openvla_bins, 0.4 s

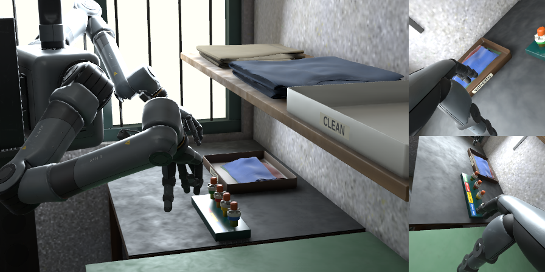R -52 131 1346, 2 97 25, 40 -23 88, 96, tips 16 -12 122, 29 106 123, 6 107 124, -13 40 66. L -78 15 1910, 0 97 25, -100 2 -5, 96, tips 17 13 122, 29 -107 123, 6 -107 125, -13 -40 66. Base. Camera 633, -1 -97 -26

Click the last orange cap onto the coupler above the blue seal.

128 128 127 128 128 127 255 128 128 128 128 128 128 128 128 128 128 128 128 128 128 128 128 128 128 255 128 128 128 128 128 128 128 128 128 128 128 128 128 128 128
